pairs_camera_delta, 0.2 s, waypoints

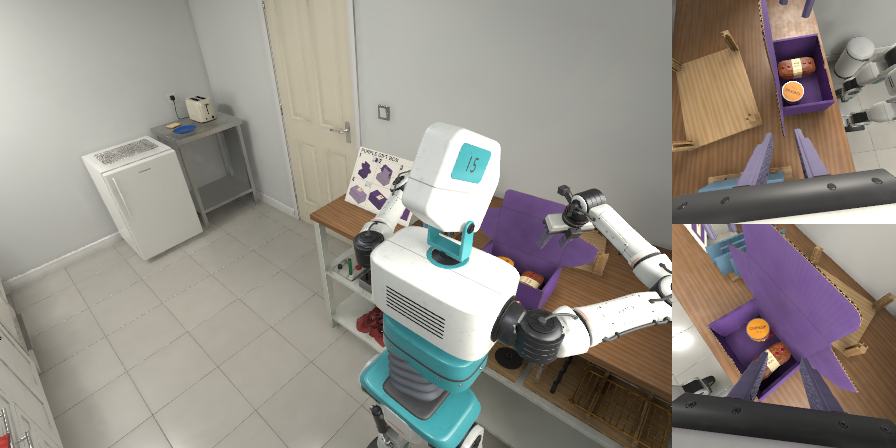R 712 63 1231, 12 48 87, 99 -8 -9, 57. L 543 -88 1453, 35 90 28, -71 44 -55, 38. Base. Camera 1034, -9 -83 -56

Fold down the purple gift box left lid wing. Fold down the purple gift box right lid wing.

R: position x=+60 y=+1 z=-48 rotation rx=-3.6 ry=-14.1 rz=-9.4 grip=-16 | L: position x=+0 y=+0 z=+0 grip=-1 | base forward=+0 left=+0 turn_left=+0.0
